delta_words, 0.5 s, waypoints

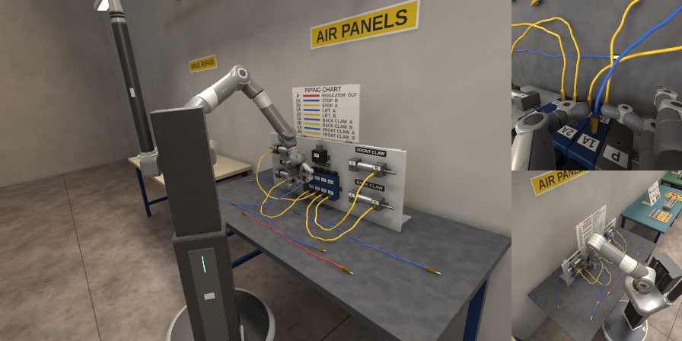R 213 555 1392, 25 91 -34, -55 42 72, 15, tips 0 -21 158, 30 103 173, 0 17 161, -30 98 174. Base. Camera 701, -3 31 95, 100 10 0

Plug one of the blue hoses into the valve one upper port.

R left 3 down 1 near 4 tipaway 0 open 1t500502500i500521485m500501500r500525484 B501500500
